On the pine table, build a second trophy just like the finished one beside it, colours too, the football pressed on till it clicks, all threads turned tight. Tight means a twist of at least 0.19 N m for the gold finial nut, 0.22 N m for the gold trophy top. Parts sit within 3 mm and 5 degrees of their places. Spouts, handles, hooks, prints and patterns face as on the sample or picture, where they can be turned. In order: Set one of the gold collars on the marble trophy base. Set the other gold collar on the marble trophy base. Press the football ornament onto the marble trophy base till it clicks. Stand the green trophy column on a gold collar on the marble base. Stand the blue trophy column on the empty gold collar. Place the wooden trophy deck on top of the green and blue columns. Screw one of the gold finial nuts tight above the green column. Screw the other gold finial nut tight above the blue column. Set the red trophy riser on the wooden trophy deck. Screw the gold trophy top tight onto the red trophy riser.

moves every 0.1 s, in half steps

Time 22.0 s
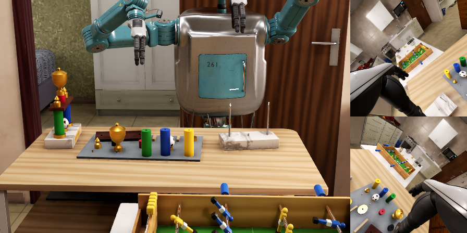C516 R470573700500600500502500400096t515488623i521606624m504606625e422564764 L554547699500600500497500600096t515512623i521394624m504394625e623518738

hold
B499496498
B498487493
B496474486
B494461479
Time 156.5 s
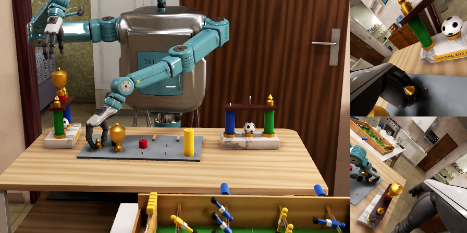C516 R389573734500600500480500402096t515488623i521606624m504606625e355564807 L432647683500600500573500569017t515471624i524439626m506440625e507581739

L500494500
L500484500i499507498
L502462500t501490498
L506438501
L521418502
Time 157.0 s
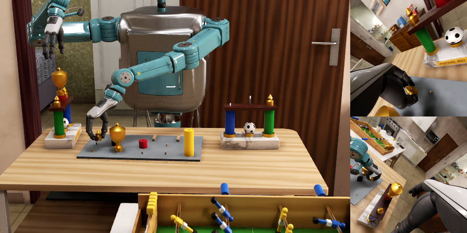C516 R389573734500600500480500402096t515488623i521606624m504606625e355564807 L433637683500600500573500569017t515472624i524439625m506440625e511577736

L544404503500502500500t501488497m500505498
L570400504t501487497e601436453
L589408506502504500500t501486496i499508498m500506498e610438461
L604422507502504498500t501485495i498509497
L612434508502504500500t501485496
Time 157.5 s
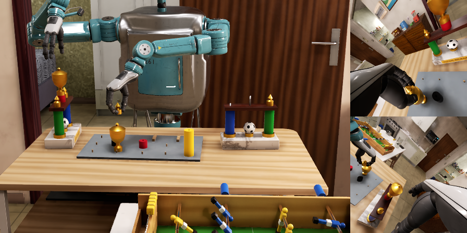C516 R389573734500600500480500402096t515488623i521606624m504606625e355564807 L454614684500600500574500567017t515471624i524439626m507440625e537563725

L620444508502504500500i498509497m499507497
L624454507502504500500e620474506
L624462507502506500500e618478517
L626468509e616486527
L628472508502504498500e612492536
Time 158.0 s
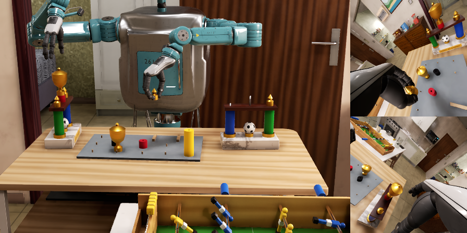C516 R389573734500600500480500402096t515488623i521606624m504606625e355564807 L486603687499600500577501564017t515471624i524439626m506440625e569557728

L630476508502504498500e609498545
L630482508502506500500e603498552
L630488508
L630490508500504500500
L632498507502504498500
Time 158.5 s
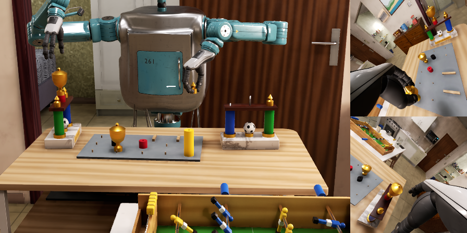C516 R389573734500600500480500402096t515488623i521606624m504606625e355563807 L520599689499600500579501561017t515471624i524439626m506440625e596557743

L630504506502504498500
L624510507
L608516506500502500500t501487496i499508497m500504498
L585528507t501490497i499506498m500503499
L556530503
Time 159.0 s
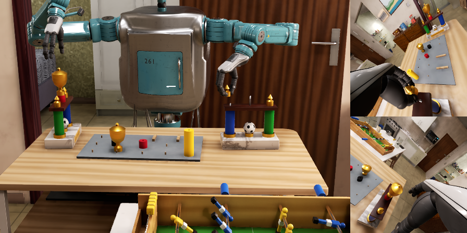C516 R389573734500600500480500402096t515488623i521606624m504606625e355563807 L548603691500600500580500560017t515471624i524439625m506440625e611561760

L525528501
L506522501
hold
hold
hold
L500500498502500500500
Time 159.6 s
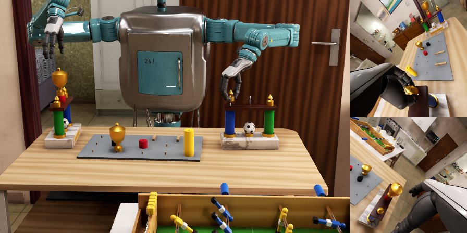C516 R389573734500600500480500402096t515488623i521606624m504606625e355563807 L549607691500600500580500560017t515471624i524439625m506440625e612562762

L500504498506500501500
L500506498507500503500
L502510498
L502510500
L500510500
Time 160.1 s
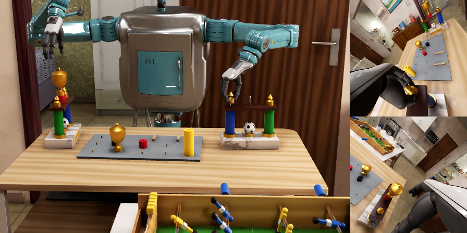C516 R389573734500600500480500402096t515488623i521606624m504606625e355563807 L549609691499600504580499560017t515471624i524439625m506440625e611562760

L500508500
L500510500
L500510500
L500510500
L500510500t501489497i499507498m500504498
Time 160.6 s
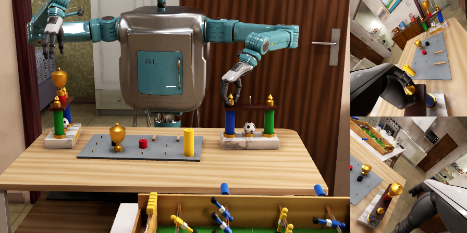C516 R389573734500600500480500402096t515488623i521606624m504606625e355563807 L549610691499600503580499560017t515471624i524439625m506440625e611563760

L500500500t502486496i499508497m500505498
hold
hold
Li498508498
hold
hold
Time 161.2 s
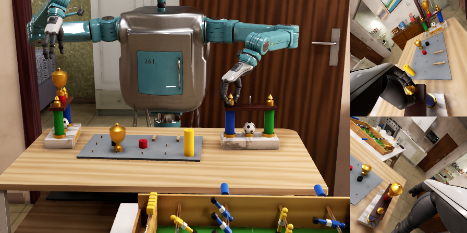C516 R389573734500600500480500402096t515488623i521606624m504606625e355563807 L549610691499600504580499560016t515471624i524439626m507440625e611563760

L500500502496516499500t502487497
L500500502493536497500t502484496i498509497m499506498
L500500502495566497500i498510497
L500502502498592498500t502484495
L500502500500610500500t502483495i499512496m500507497
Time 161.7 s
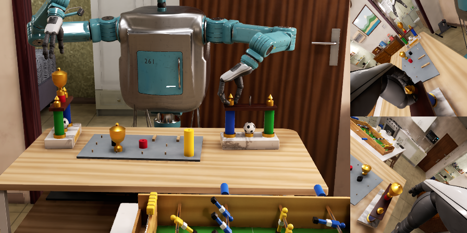C516 R389573734500600500480500402096t515488623i521606624m504606625e355563807 L549610691500600500599500510016t516470624i524438626m506440625e607564755

L500502500500616500500t502481494i498513495m500508496e427506421
L500502502500618500500t502479493i498514495m500509496
L500502502500620500500t502478492i497515495
L502502502500620498500m500509496e405492436
L502502502500618498500e412474449
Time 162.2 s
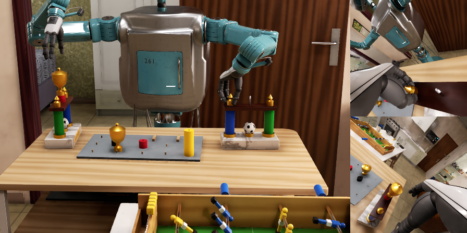C516 R389573734500600500480500402096t515488623i521606624m504606625e355563807 L549610691499600500556500417015t515470624i524439626m506441625e586565735

L502500502500608498500e424450460
L502500502500596498500e442444475
L504500501500586498500t501484495i499510496m500506497e454446485
L504500499500568498500t500495499i500503499m500502499
L504500499500540500500t500501500i500499500m500499500e485480497
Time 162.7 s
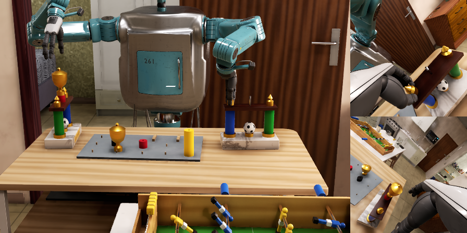C516 R388573734500600500480500402096t515488623i521606624m504606625e355563807 L549610692500600501484501401017t515471624i524438626m506440625e571553729

L504502499500500500500i499499500m500499500
L502502500498460500500t501501500i499498500m500499500
L500502498498418500500t501502500i500497500m500498500
L500502498498390500500t501503500i500497500m500497500e555506521
L502502498500378500500m500498499
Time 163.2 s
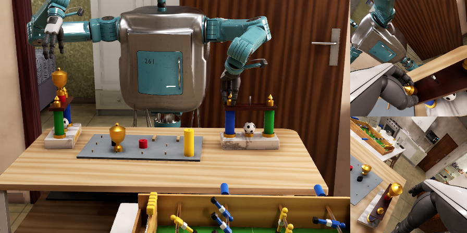C516 R389573734500600500480500402096t515488623i521606624m504606625e355563807 L549611691501600500541499409025t515475624i523435626m506436625e577554731

L502498500500376500500t500499500e591496546
L500498500500374502500
L500498500498374502500m500501500
L500498500498374502500e595492583
L500498498498378502500
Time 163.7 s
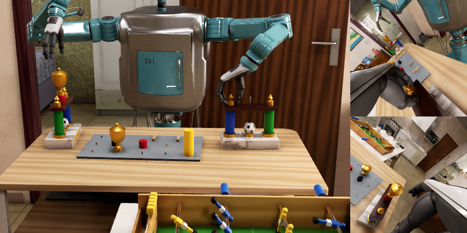C516 R389573734500600500480500402096t515488623i521606624m504606625e355563807 L550611691502600501600498498024t515473624i523434626m506435625e601553748

L498498500498392502500
L498498500498404502500
L500498500498412502500
L498498500498416502500i500498500m500498500
L498498500498420500500i500499500
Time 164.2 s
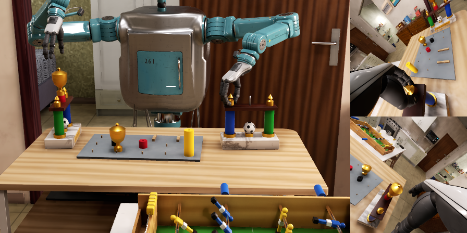C516 R389573734500600500480500402096t515488623i521606624m504606625e355563807 L549611691501600501569499572024t515473624i523433626m506435625e612553762

Re500500500 L500500500500418500500e506510507
Re500500500 L500500500500414500500m500499500e499516494
L502500500498410500500
L500498498498402500500
L500500498498388500500
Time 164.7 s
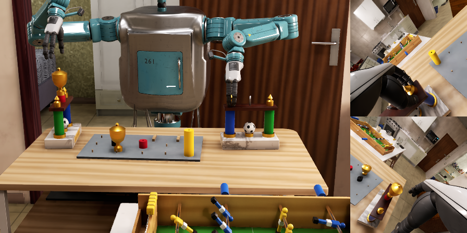C516 R389573734500600500480500402096t515488623i521606624m504606625e355563807 L550611692500600501494499600025t515473624i523433626m507434625e610554759

L500500498500378500500
L500500498500376500500
L500500500500376498500e410484421
L500500500500376498500e406482430
L500500502502376498500e404468442
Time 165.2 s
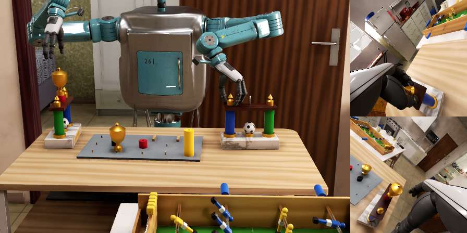C516 R389573734500600500480500402096t515488623i521606624m504606625e355563807 L550611692500600500408500539026t515474624i523433626m507433625e590549739

L500500502502376498500e405460454
L498498500500390498500t500495500i500507499m500504500e420468468
L498498500500418500500t501499500e447478482
L500500500500464500500i500506500m500504500
L502500498500510500500i500499500m500504500
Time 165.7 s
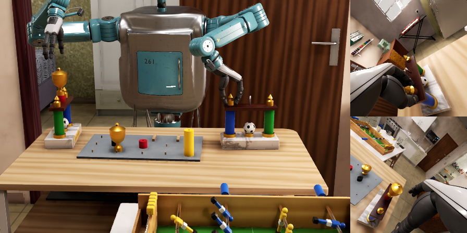C516 R389573734500600500480500402096t515488623i521606624m504606625e355563807 L550611692500600500404500472020t515473624i524438626m506437625e574543732

L500500500500556500500i500499500m500502500
L500500500500594500500t501490498i499505499m500503499
L502500500500616500500t501482495i499509497m499506497
L502500500500622500500t501475491i498513496m499510495
L502500500500624502500
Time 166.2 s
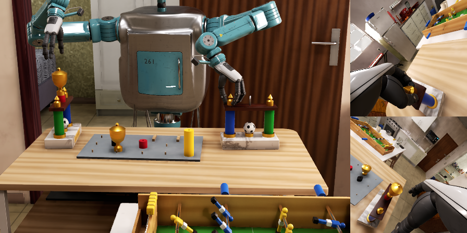C516 R388573734500600500480500402096t515488623i521606624m504606625e355563807 L549611691500600500419500558016t517470624i523440625m506439624e587541739

L502500500500624502500t501476492m500510496
L502500500500622500500
L502500500500620500500t500476492
L502500500500614500500
L504500499500602502500
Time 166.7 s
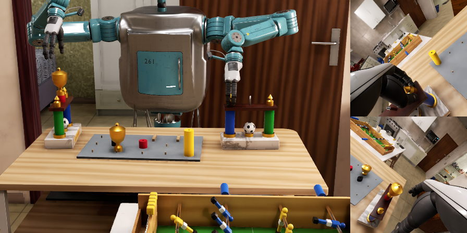C516 R389573734500600500480500402096t515488623i521606624m504606625e355563807 L549611692501600501512499599016t517470624i523439625m506439625e609550758

L504500499500592502500
L504500497500586502500
L504500497500584502500
L504500497500582502500
Re500502500 L502500498500584500500e487518476
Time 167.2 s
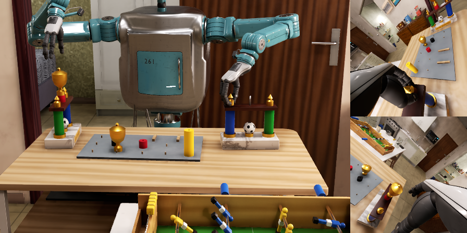C516 R389573734500600500480500402096t515488623i521606624m504606625e355563807 L549611692501600500578499563016t517470624i524439626m506439625e612553762

L502500498500590500500e478530464
L502500498500596502500t499477492i498512495m499511495
L502500498502606502500
L502500498502616502500
L499500496502622502500
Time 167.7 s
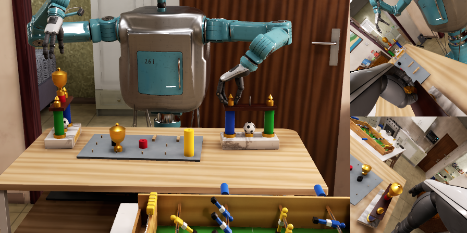C516 R389573734500600500480500402096t515488623i521606624m504606625e355564807 L549611692501600500596500473016t516469624i524439625m506439625e602558748

L500500498500624500500
L500500498500624500500e397496427
L500500498502624500500
L498500498502624500500e407488454
L498500500502620500500t499483494i499509497m500509496e425470471
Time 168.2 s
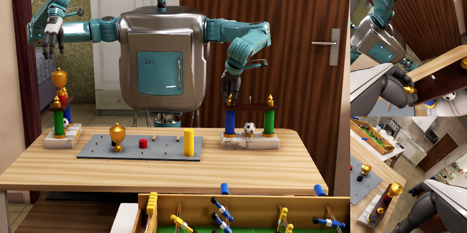C516 R389573734500600500480500402096t515488623i521606624m504606625e355564807 L549611692500600500518500402016t516469624i524439625m506439625e578558731

L498498500502596498500t500494498i500503499m500503499e448462484
L498498500502566498500t500501500i500499500m500499500
L498500500500534500500i500498500m500498500
L500500500t500501500i499498500m500498500
L500500500500502500500t499501500i500498500m500497500
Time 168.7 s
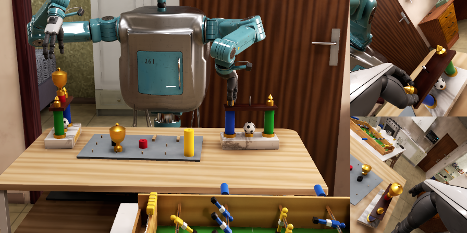C516 R389573734500600500480500402096t515488623i521606624m504606625e355564807 L549611692500600500477500403021t516472624i524437625m506436625e571553729

Lt499502500i500497500
Li500498500
L500500500500488500500e500496500
L500500500500470500500i500499500m500499500
L500500500500442500500
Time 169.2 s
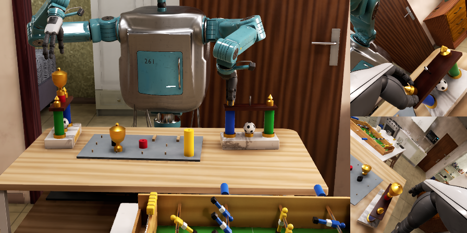C516 R389573734500600500480500402096t515488623i521606624m504606625e355564807 L549611692500600500492500400025t516474624i524434625m506434625e571553729

L500500500500408500500i500499500e537506513
L502500500500386500500t500499500
L502498498500378500500
L500500500500376500500e597498555
L500500500498376500500
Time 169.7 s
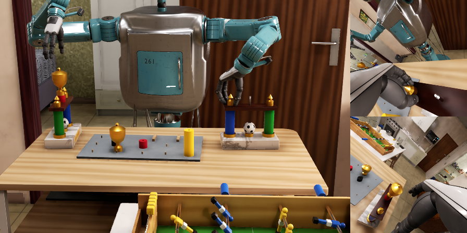C516 R389573734500600500480500402096t515488623i521606624m504606625e355564807 L549611691501600500582499442025t516473624i524434625m506434625e588554737

L500498500498376500500e600494579
L502498500498376502500
L500500500498384502500e576492582
L500500500498396502500
L498498500498406502500
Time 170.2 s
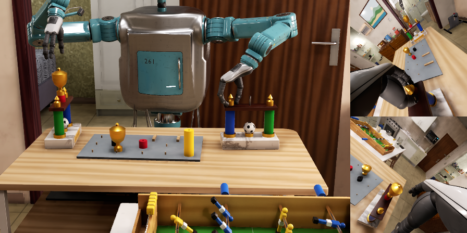C516 R389573734500600500480500402096t515488623i521606624m504606625e355564807 L550611691501600501591499540025t516473624i524433625m506434625e608552757

L500498500498412502500
L500500502500418500500
Re500502500 L498500502500420500500e511510516
Re500502500 L498500500500416500500e505520503
L502500498500410500500
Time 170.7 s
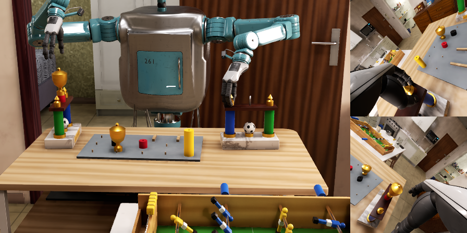C516 R389573734500600500480500402096t515488623i521606624m504606625e355564807 L549611692501600501539499592025t516473624i524433625m506434625e612554763

L502500498498406500500
L500498498498396500500
L500498498498384500500
L502500498500376500500
L502500500500374498500e416482417
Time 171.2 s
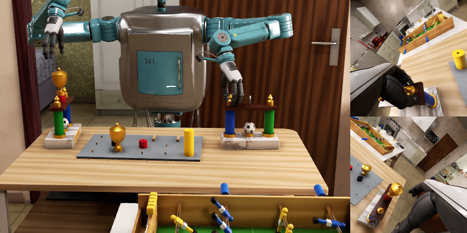C516 R389573734500600500480500402096t515488623i521606624m504606625e355564807 L550611691499600501443499582025t515474624i524433625m506434625e602552749

Re499496504 L500500500500376498500
L498500500502376498500e405474436
L498500502502376498500e404460448
L500500502500380498500t500497500i500502500m501502500e417468462
L500498500500406498500t500499500i500504500m501505500e438476476
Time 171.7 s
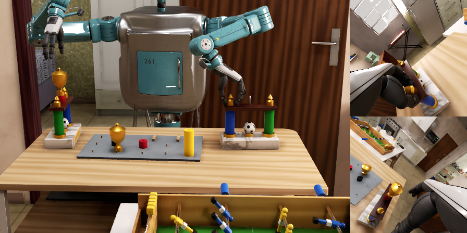C516 R388573734500600500480500402096t515488623i521606624m504606625e355564807 L550611692500600500401500488023t515473625i524434625m506435625e579545734

L500500500500442500500i500504500
L500498500500490500500i500505500m500505500e489490498
L500500500500534500500i500505500m500505500e512486508
L502500498500576500500t500498500i500500499m500501500
L502502498500606502500t501489497i499503498m499503498
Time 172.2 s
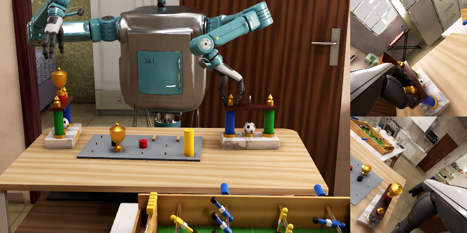C516 R389573734500600500480500402096t515488623i521606624m504606625e355563807 L550611692500600500400500509019t516473625i524439625m507439626e578541734

L500502498500620502500t501479494i499507497m499507496
L500500500500624500500t501474491i498510497m499511495
L502500500500624500500
L502500500500624500500i498510497m500512495
L502500500500620502500e592554579
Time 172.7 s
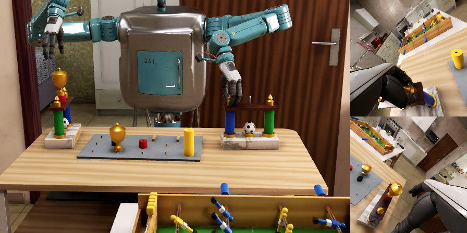C516 R389573734500600500480500402096t515488623i521606624m504606625e355563807 L549611691501600501465499594015t517470624i523440625m507439625e600544749

L502500500500618502500t500477492
L504500499500606502500
L504500499498594500500
L504500499500586502500
L504500499500584502500e508504511
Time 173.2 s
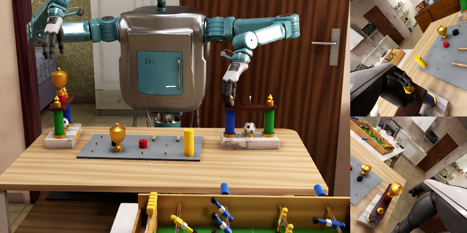C516 R389573734500600500480500402096t515488623i521606624m504606625e355564807 L549611692501600501551499586015t517470624i523440625m507439625e612554763

L502500498500582502500
L502500498500582500500t498477491
L504500497500588500500e481522469
L502500498502594502500e473538457
L502500498502604502500
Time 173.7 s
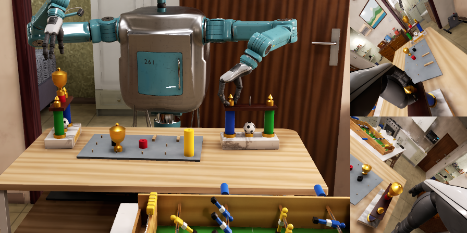C516 R389573734500600500480500402096t515488623i521606624m504606625e355564807 L549611692501600500597499523015t517470624i523440625m507439625e609557757

L502500498502614502500
L502500498500620500500
L500500498502624500500t498478492e405500417
L500500498502624500500e396492423
L500500498502624500500
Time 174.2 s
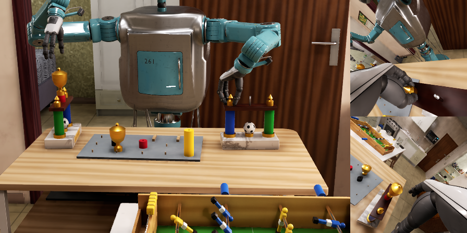C516 R389573734500600500480500402096t515488623i521606624m504606625e355564807 L549611692500600500565500424015t516469624i523439625m507438626e589559737

L500500498502624500500e404492452
L500500498502624500500e417476466
L498500500502608498500t499489497i499505498m499507497e438462478
L498500500502580498500t501500500i500499500m500501500
L498500500500550500500t500501500m500499500e480478494
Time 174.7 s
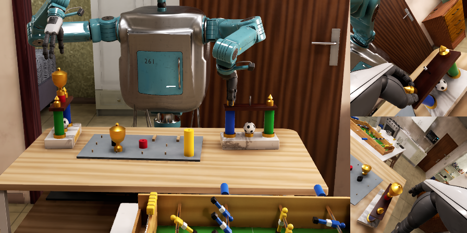C516 R389573734500600500480500402096t515488623i521606624m504606625e355564807 L549611692500600500480500402018t517471624i523439625m507438626e571554729

L500500500500522500500t500501500i500498500m500498500
Lt499501500i500498500m500498500
Lt499502500i500497500m500497500
Lt499502499
L498500500500496500500
L500500500500480500500t499500500i500499500m500498500
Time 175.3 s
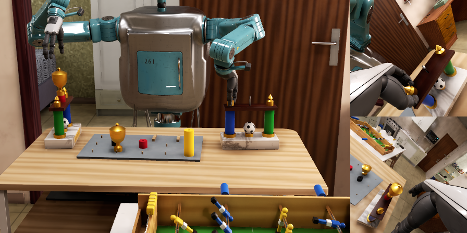C516 R389573734500600500480500402096t515488623i521606624m504606625e355564807 L549611692500600500476500403024t516474624i524435625m507434626e570552729

L500500500500458500500i500499500
L500500500500424500500i500499500
L500500498500394500500e546508517
L502500498500380500500i500499500
L502498500500378500500
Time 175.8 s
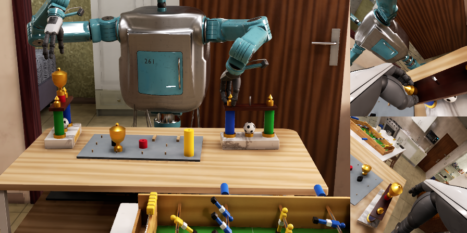C516 R389573734500600500480500402096t515488623i521606624m504606625e355564807 L549611691501600500547500412026t515474624i524434625m507433626e580554732

L500500500498378500500e600492561
L500500500498376500500
L500498500498376500500
L502498500498378502500e584494583
L500498500498390502500
